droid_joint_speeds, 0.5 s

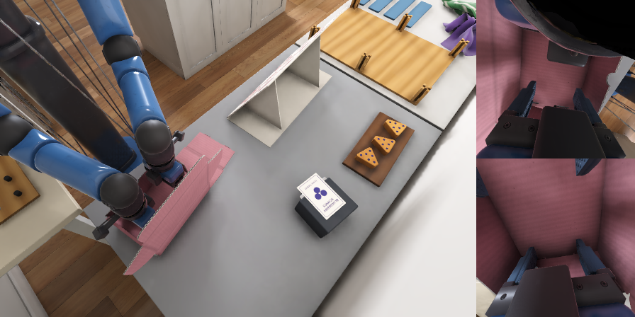R joints -10 11 84 -5 -96 -83, 500 -159 16, 0 -9 -100, 100 5 0, 80. L joints -29 19 81 6 -96 -57, 490 -41 57, 1 -13 -99, -100 -5 0, 76. Torso joints 747. Base. Camera 814 -146 748, -27 38 -89, 81 59 0

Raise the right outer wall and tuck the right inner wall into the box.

[0.01, 0.00, 0.03, 0.00, -0.02, -0.01, 0.15, -0.03, 0.04, -0.33, 0.01, 0.29, -0.01, 0.19, 0.000, 0.000, 0.000, 0.000]
